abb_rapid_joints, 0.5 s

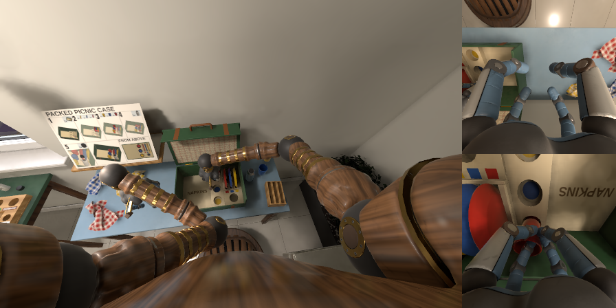R joints 17 54 -111 87 43 -71 40, 556 64 117, 15 -2 -99, 69 72 9, 8, tips 0 -16 178, 6 -2 178, 1 12 180, -15 0 179. L joints 106 -31 -64 134 -31 -115 -105, 389 376 298, 0 0 -100, -71 71 0, 65, tips 0 42 179, 42 0 179, 0 -42 179, -42 0 179. Torso joints 633. Base. Camera 106 -9 1083, 53 -7 -84, -13 -99 0
T_ROB_R: MoveAbsJ [16.9,54.2,-111.3,86.7,43.5,-71.0,40.4], vmax, fine, tool0;
T_ROB_R: g_MoveTo 8.3;
T_ROB_R: Set_thumb [0.0,-16.0,178.0];
T_ROB_R: Set_index [6.1,-1.7,178.3];
T_ROB_R: Set_middle [0.5,12.0,179.7];
T_ROB_R: Set_ring [-15.0,-0.3,178.9];
T_ROB_L: MoveAbsJ [106.3,-30.7,-63.6,133.7,-30.5,-115.3,-105.4], vmax, fine, tool0;
T_ROB_L: g_MoveTo 64.9;
T_ROB_L: Set_thumb [0.0,42.2,178.8];
T_ROB_L: Set_index [41.9,0.0,178.9];
T_ROB_L: Set_middle [0.0,-42.2,178.9];
T_ROB_L: Set_ring [-42.3,0.0,178.9];
Set_torso [632.5];
Set_base [0.0,0.0,0.0];

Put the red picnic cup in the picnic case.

T_ROB_R: MoveAbsJ [16.4,53.2,-111.3,84.8,42.9,-69.8,39.8], vmax, fine, tool0;
T_ROB_R: g_MoveTo 0.0;
T_ROB_R: Set_thumb [0.0,-10.0,175.1];
T_ROB_R: Set_index [-4.6,0.3,171.5];
T_ROB_R: Set_middle [0.1,-1.7,171.6];
T_ROB_R: Set_ring [-3.1,-0.9,172.0];
T_ROB_L: g_MoveTo 65.4;
T_ROB_L: Set_thumb [0.0,42.4,178.8];
T_ROB_L: Set_index [42.3,0.0,179.2];
T_ROB_L: Set_middle [0.0,-42.7,179.2];
T_ROB_L: Set_ring [-42.8,0.0,179.2];
Set_base [0.0,0.1,0.0];
